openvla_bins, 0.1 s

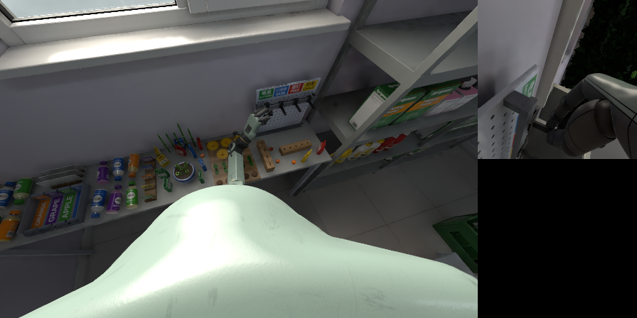R 156 -239 831, 84 -49 24, -6 -53 -85, 0, tips 20 48 148, 30 65 150, 9 65 149, -14 52 67. Base. Camera 1679, 0 -50 -87

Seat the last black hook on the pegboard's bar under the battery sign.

128 130 131 132 128 128 0 128 128 128 128 128 128 128 128 128 128 128 128 128 128 128
